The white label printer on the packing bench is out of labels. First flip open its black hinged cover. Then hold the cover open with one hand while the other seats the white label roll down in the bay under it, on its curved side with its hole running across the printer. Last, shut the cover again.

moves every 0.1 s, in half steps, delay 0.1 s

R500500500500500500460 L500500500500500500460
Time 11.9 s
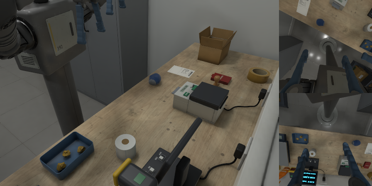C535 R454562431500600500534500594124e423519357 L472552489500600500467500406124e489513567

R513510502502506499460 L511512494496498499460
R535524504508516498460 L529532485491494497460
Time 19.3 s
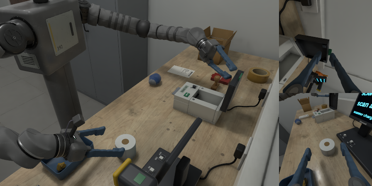C535 R474631364570550552560499420108e352564335 L591600425539529413512404474030e505588539

hold
hold
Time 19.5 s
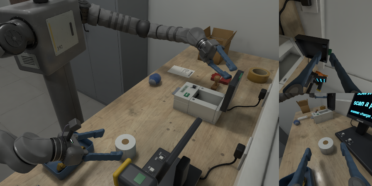C535 R473632363571549551559500419108e352564335 L591600425539529413512404474030e505588539

hold
R503504501 L502500499
R519524515 L503502497
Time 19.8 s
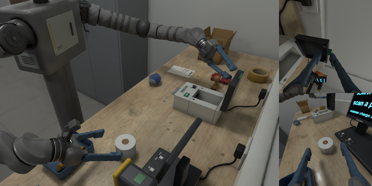C535 R473632363571549551559500419108e352564335 L591600425539529413512404474030e505588539

R540548527 L508502491500498500500
R554568539 L514502485
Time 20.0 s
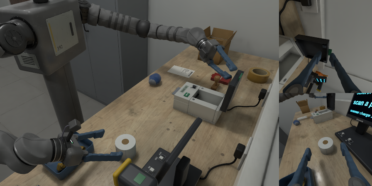C535 R474633364571549551559500419108e353568335 L592600425539529413512404474030e505588538

R562574543500502500492 L519502479500498500494
R554568539 L516502478
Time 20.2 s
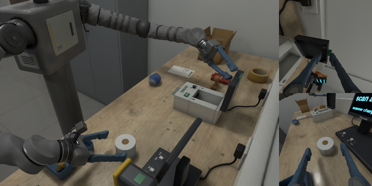C535 R479639367571549551559500419108e357577335 L593600424540529413512404474030e505588536

R546554534500502500482 L515502483
R532540521 L510502486
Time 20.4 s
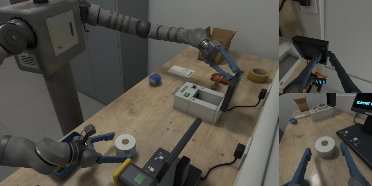C535 R483644370571548551558500419107e360583335 L594600422540529413512404474030e505588533

R519526515500500500500 L510502491
hold
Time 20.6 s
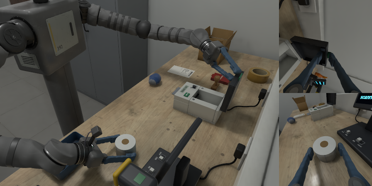C535 R486647372571548551558500419090e362586336 L595600421540529413512404474024e505587531

R506508505
R503502501
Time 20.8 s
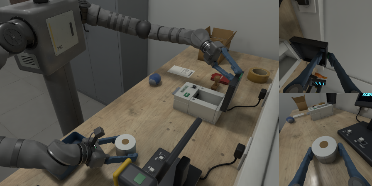C535 R486648372571548551558500419090e362587336 L595600421540529413512404474024e505587531

R501500502500500500470 L500500500500500500476
R500500500
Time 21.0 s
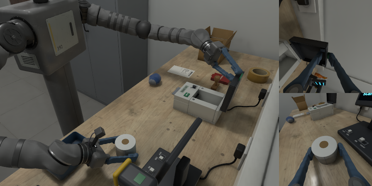C535 R487648373571549551558500419090e362587336 L595600421540529413512404474024e505587531

hold
hold
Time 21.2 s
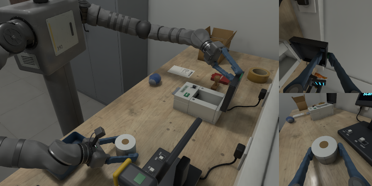C535 R487648373571548551558500419085e362587336 L595600421540529413512404474024e505587531

hold
hold
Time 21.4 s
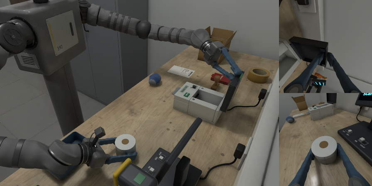C535 R487648373571548551558500419074e362587336 L595600420540529413512404474005e505587531

hold
hold
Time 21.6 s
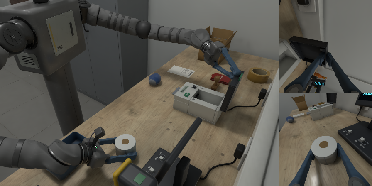C535 R487648373571548551558500419074e362587336 L595600420540528413513404475004e505587531

R500482500506506506500
R503464501513512515500
R508444504522518522500
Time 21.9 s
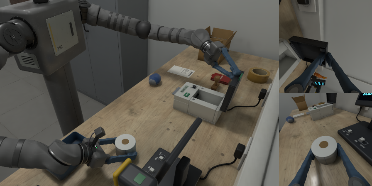C535 R487648373571549551557502418074e362585336 L595600420540528413513404475004e505587531

R513436507526522528500
R518434511529526531500
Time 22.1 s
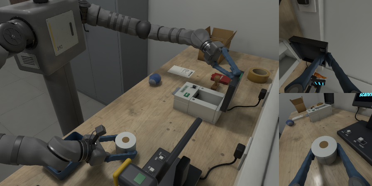C535 R487643373570550550553510416074e363582335 L595600420540528413513404475004e505587531

R524434516529528533500
R532438521532530534500
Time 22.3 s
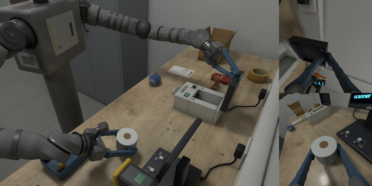C535 R489638374570552549546520413074e364580334 L595600420540528413513404475004e505587531

R539442523532530534500
R544448528532532534500
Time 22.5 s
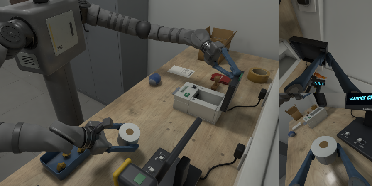C535 R491634375568555548537531412074e366580334 L595600420540528413513404475004e505587531

R550452530531532532500e555500495
R555456535529534533500
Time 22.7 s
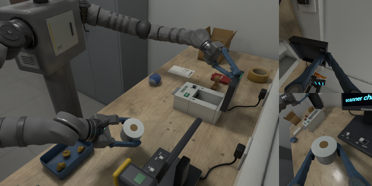C535 R494630378567557547526542413074e370580333 L595600420540528413513404475004e505587531

R560460538529534531500
R565464540529534531500
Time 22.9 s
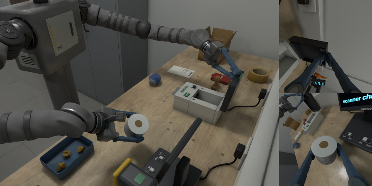C535 R499626380566559546515550415074e375580333 L595600420540528413513404475004e505587531

R568468542529534531500
R571472545529536531500
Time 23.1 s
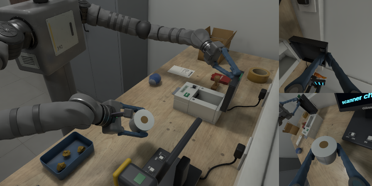C535 R503624383565561545503557418074e382581334 L595600420540528413513404475004e505587531

R574476548529536531500
R578478549529536531500
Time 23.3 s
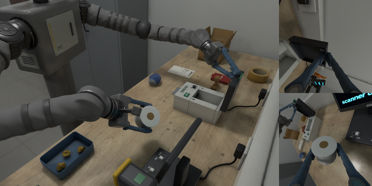C535 R509622387564563543490563423074e389583335 L595600420540528413513404475004e505587531

R581482550529536531500
R583484551526538529500
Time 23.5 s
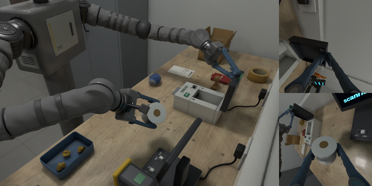C535 R515620390563565542478567429074e397584336 L595600420540528413513404475004e505587531

R584488553526538529500
R585488555526538529500
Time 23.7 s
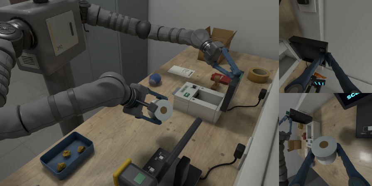C535 R521619394562567541466570437074e406585339 L595600420540528413513404475004e505587531

R585490555526540528500
R585492555526540528500
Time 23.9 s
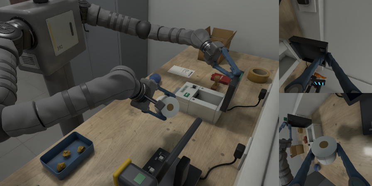C535 R528618399560569540454571446074e414585342 L595600420540528413513404475004e505587531

R585496555526540528500
R586496554526540528500
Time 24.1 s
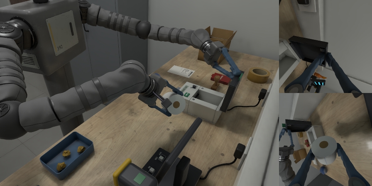C535 R534618403559571538444570457074e422585347 L595600420540528413513404475004e505587531

R585498555525540526500
R584498553523542526500
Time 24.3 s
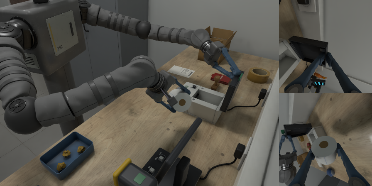C535 R541618407558573537434568468074e430585352 L595600420540528413513404475004e505587531

R580502554523542526500
R580502552523542526500
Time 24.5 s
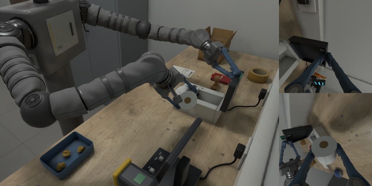C535 R548618411556575536427565480074e437584357 L595600420540528413513404475004e505587531

R577504551522542524500
R575504550522544524500
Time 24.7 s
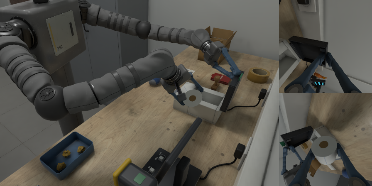C535 R554618415554576534420560492074e443583364 L595600420540528413513404475004e505587531

R570506549522544524500
R566506548520544523500
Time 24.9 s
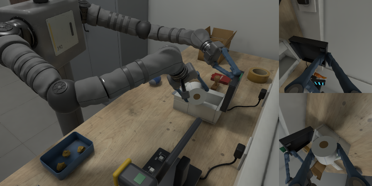C535 R559619419553578533416555505074e449582370 L595600420540528413513404475004e505587531

R561506546520544523500
R556508545520544523500
